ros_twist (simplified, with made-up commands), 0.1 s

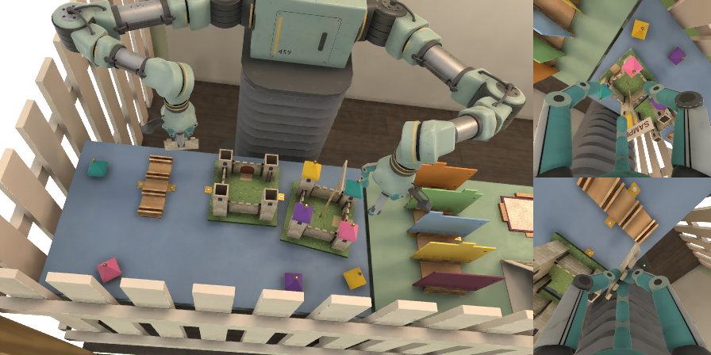R 316 -307 167, 1 0 -100, -98 -20 -1, 3, tips 0 -11 147, 6 6 145, -8 6 145. L 505 197 287, 0 0 -100, 92 -39 -1, 68, tips 0 42 147, 36 -21 147, -36 -21 147. Base. Camera 951 -149 1129, -49 8 -87, -4 99 11

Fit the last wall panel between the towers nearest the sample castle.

right_twist: {linear: {x: 0.060, y: 0.234, z: 0.061}, angular: {x: 0.03, y: -0.01, z: 0.83}}
right_gripper: {position: 0.000}
right_thumb: {thumb_x: 0.000, thumb_y: 0.000, thumb_z: 0.000}
right_index: {index_x: 0.000, index_y: 0.000, index_z: 0.000}
right_middle: {middle_x: 0.000, middle_y: 0.000, middle_z: 0.000}
left_twist: {linear: {x: 0.002, y: 0.003, z: -0.001}, angular: {x: 0.00, y: 0.00, z: 0.00}}
left_gripper: {position: 0.069}
left_thumb: {thumb_x: 0.000, thumb_y: 0.000, thumb_z: 0.000}
left_index: {index_x: 0.000, index_y: 0.000, index_z: 0.000}
left_middle: {middle_x: 0.000, middle_y: 0.000, middle_z: 0.000}
cmd_vel: {linear: {x: 0.000, y: 0.000}, angular: {z: 0.00}}
